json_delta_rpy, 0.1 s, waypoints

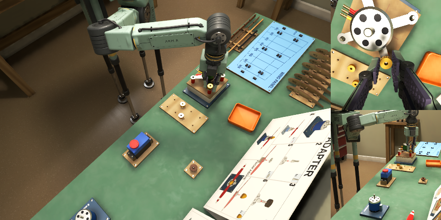R 720 28 966, 0 0 -100, 75 67 0, 20. Camera 1095 -364 1648, -47 24 -85, 56 83 -8

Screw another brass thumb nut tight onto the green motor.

{"arm": {"position": {"x": -0.7, "y": 0.6, "z": -1.0}, "rotation": {"roll": 0.0, "pitch": 0.0, "yaw": -5.5}, "grip": 0.00}}
